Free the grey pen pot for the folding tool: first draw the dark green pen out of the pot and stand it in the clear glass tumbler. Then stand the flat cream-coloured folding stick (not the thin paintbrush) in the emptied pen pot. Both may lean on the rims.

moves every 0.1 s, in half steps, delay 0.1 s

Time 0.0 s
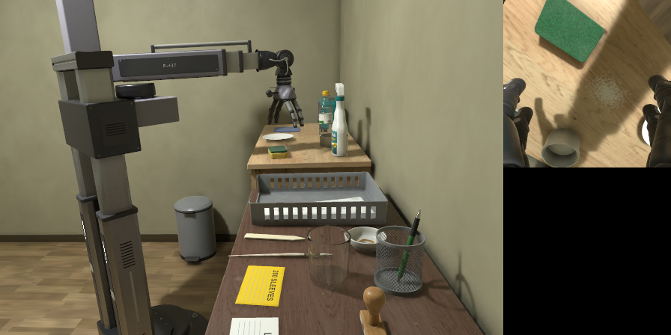C515 R530557620500600500437500578126t518426647i518574647m482574647r482426647e506496616

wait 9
R500500496500502500500
R504500477501510503500t500506500i500494500m500494500r500506500
R507500451502520505500t500512500i500489500m500489500r500511500
R512500422504532509500t500511500i500489500m500489500r500511500
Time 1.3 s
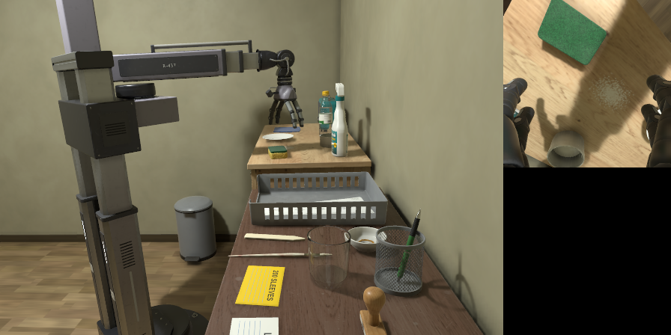C515 R531557615498600501444498583118t518433647i518567647m482567647r482433647e507496611

R514498400505542512500t500509499i500490499m500490499r500510499
R518498389507548513500t500506500i500489500m500489500r500511500
R518496382507552513500t500505500i500489500m500489500r500511500
R517496379508552514500t500505500i500488500m500488500r500512500
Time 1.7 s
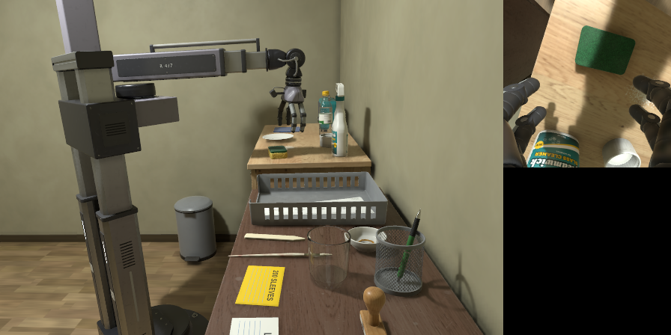C515 R535557591490599508477490597095t518443647i518553647m482553647r482447647e516496588

R516496381509550512500t500507500i500489497m500489497r500511497
R516494376510552510500t500508499i500489492m500489492r500511492
R516492376511552509500t500508500i500487486m500487486r500513486
R514492380511550509500t500509497i500488487m500488487r500512487
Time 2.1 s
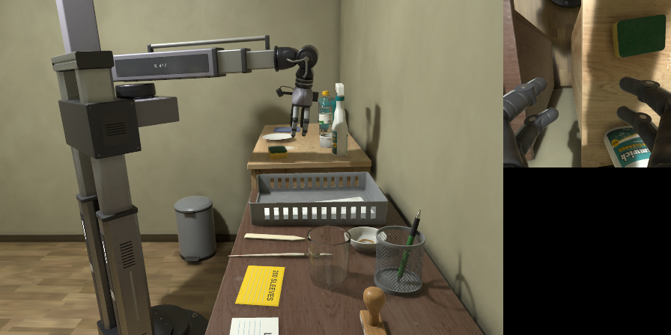C515 R538555564488597522517480597069t518452646i518537639m482537639r482463639e522496558

R514492380512550507500t500509493i500489492m500489492r500511492
R516492381513550505500t500509490i500497497m500497497r500503497
R514492380513552505500t500511487i500497499m500497499r500503499
R515492378511554504500t500511491i500497500m500497500r500503500
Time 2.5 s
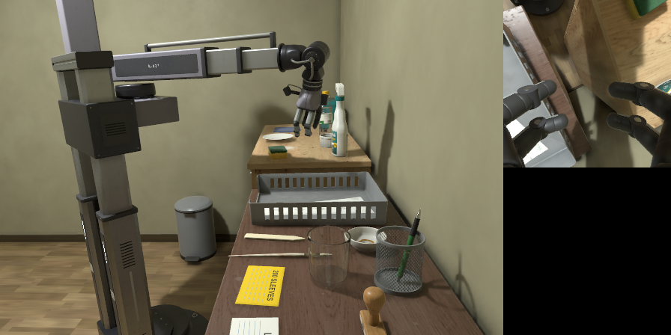C515 R542553538495593536553473580047t518466635i518528631m482528631r482472631e523496528

R514492380511552504500t500509495i500497500m500497500r500503500
R512490383510550503500t500500503i500496499m500496499r500504499
R513492382510552503500t500504501i500485494m500485494r500515494
R514492380510554503500t500498499i500500501m500500501r500499500
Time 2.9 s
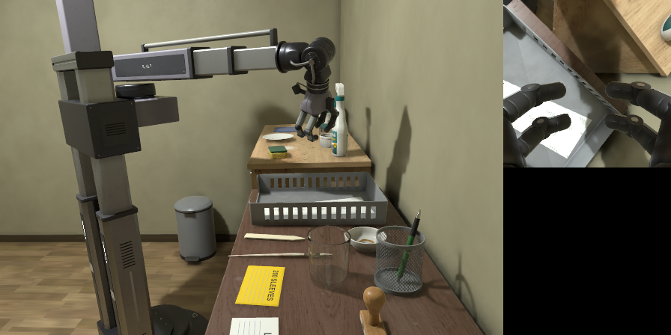C515 R545551512508590543581469550033t518472633i518521629m482521629r482479629e520496500

R515492378511554501500t500504497i500501501m500501501r500499501
R513492382510554503500t500501499i500507503m500507503r500493503
R513492379510556503500
R513492382510554503500i500503500m500503500
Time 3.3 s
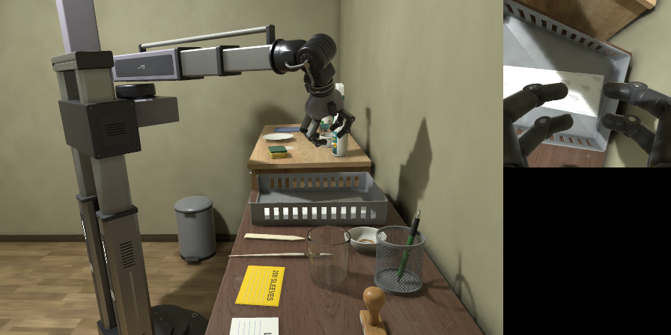C515 R549549485524587544594468510033t518475631i518524631m482524631r482476631e516496476

R513494382510556503500
R513494382510556506500
R513494382512556507500
R514494380513556505500
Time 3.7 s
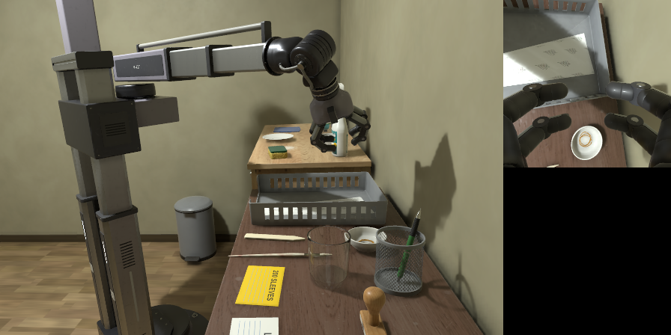C515 R553548459538584538591473467035t518475631i518525630m482525630r482475631e513496454

R512494383513556505500
R512492383516556504500
R513492382517558503500
R513490382518558501500
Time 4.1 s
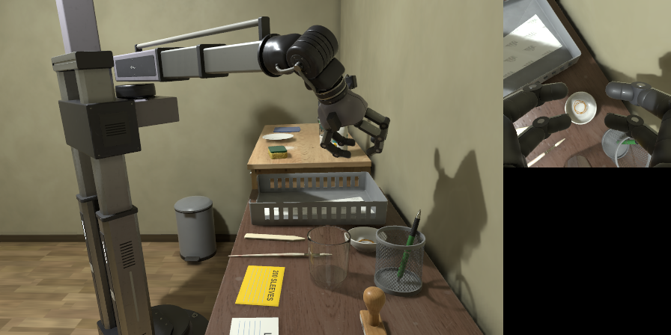C515 R556546432550581529568483429035t518475631i518526630m482526630r482475631e510496434

R514490389517554498500
R511488394515552497500
R511490410511544497500
R508492433508534498500
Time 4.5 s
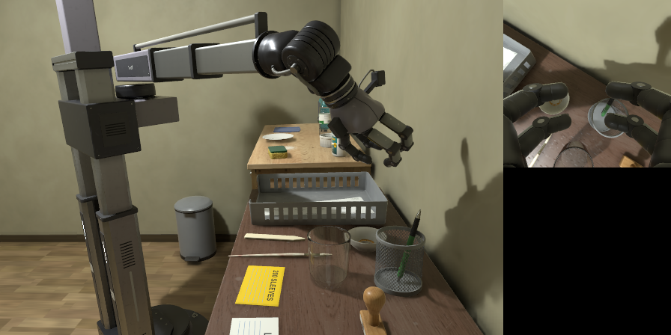C515 R559544409560578517537492407035t518475631i518526630m482526630r482475631e508496420

R505494455506524497500
R503498479502512497500
hold
hold
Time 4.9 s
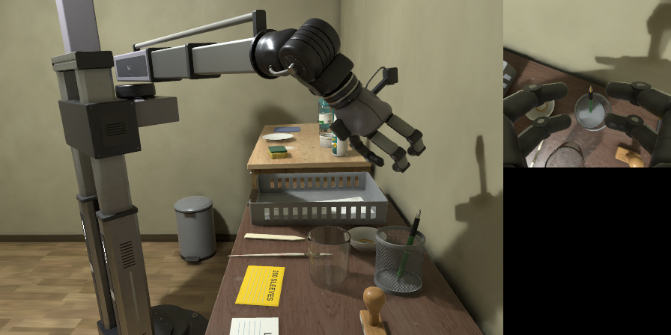C515 R560543403563576512526494404035t518475631i518526630m482526630r482475631e508496416

hold
R500500500
R500508500e501506498
R500522500e501520498
R500536500e503536499
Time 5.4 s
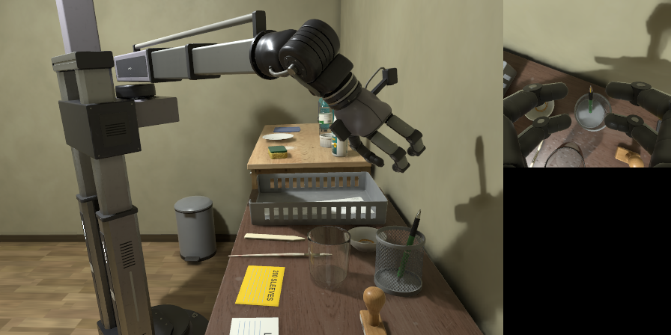C515 R560544403563576512526494404035t518475631i518526630m482526630r482475631e508498416

R500550500e504542500
R500558500e509544500
R500556500e507544499
R500552500e503544499
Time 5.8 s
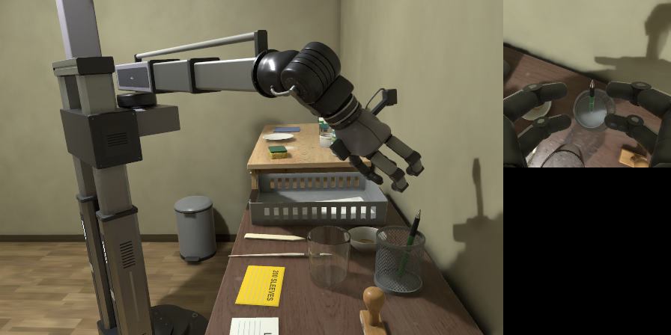C515 R560554403562578512527494404035t518475631i518526630m482526630r482475631e508508416

R500550500e501544498
R500552500e503544499
R500552500e503544499
R500548500e501544498
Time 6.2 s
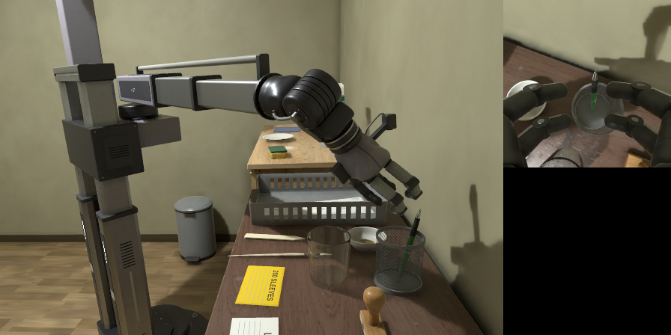C515 R560565403562578512527494404035t518475631i518526630m482526630r482475631e508518416

R500538500e497542498
R500524500e497528498
hold
hold
